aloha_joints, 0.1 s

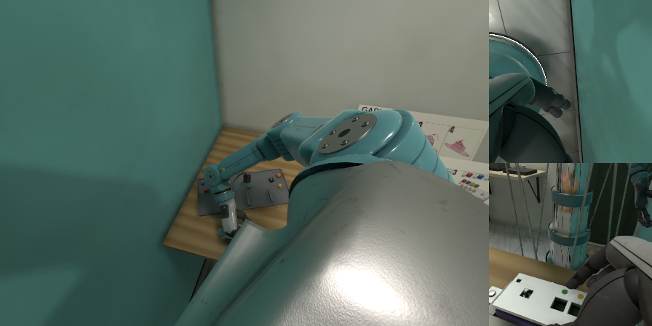R joints 43 48 -85 69 -68 81 93, 217 -312 33, -58 -16 -80, -29 96 2, 29, tips 15 17 124, 15 77 125, 7 45 63. L joints -36 35 -19 98 45 -12 147, 220 240 -21, 80 -56 -24, 21 -11 97, 96, tips 15 12 123, 21 -106 124, 4 -106 125. Torso joints 420. Base. Head -58 48. Camera 77 -67 695, 36 -57 -74, -85 -53 0
[-0.629, 0.611, -0.334, 1.712, 0.786, -0.215, 2.560, 1.00, 0.015, 0.012, 0.123, 0.021, -0.106, 0.124, 0.004, -0.106, 0.125, 0.745, 0.843, -1.482, 1.202, -1.195, 1.422, 1.617, 0.30, 0.015, 0.017, 0.124, 0.015, 0.077, 0.125, 0.007, 0.045, 0.063, 0.420, 0.000, 0.000, 0.000, -1.012, 0.836]

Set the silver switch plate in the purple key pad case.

[-0.629, 0.611, -0.334, 1.712, 0.786, -0.215, 2.560, 1.00, 0.015, 0.012, 0.123, 0.021, -0.106, 0.124, 0.004, -0.106, 0.125, 0.743, 0.837, -1.482, 1.191, -1.195, 1.421, 1.611, 0.14, 0.015, 0.030, 0.122, 0.016, 0.063, 0.123, 0.007, 0.045, 0.063, 0.420, 0.000, 0.000, 0.000, -1.009, 0.836]
